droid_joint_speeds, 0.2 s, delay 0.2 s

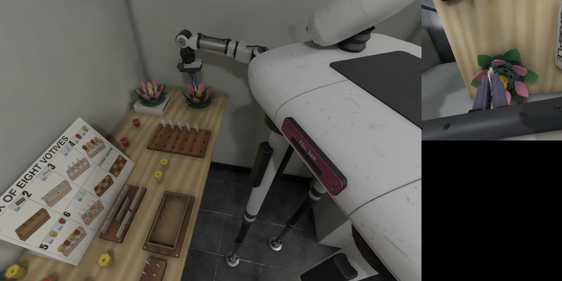R joints 14 102 -89 72 101 -103 -94, 793 209 180, -7 -12 -99, 47 87 -14, 6. Torso joints 656. Base. Camera -153 407 768, 65 -20 -74, -30 -95 0

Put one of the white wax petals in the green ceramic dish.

[-0.23, -0.23, -0.19, -0.57, -0.12, 0.26, -0.40, 1.00, -0.007, 0.000, 0.000, 0.00]
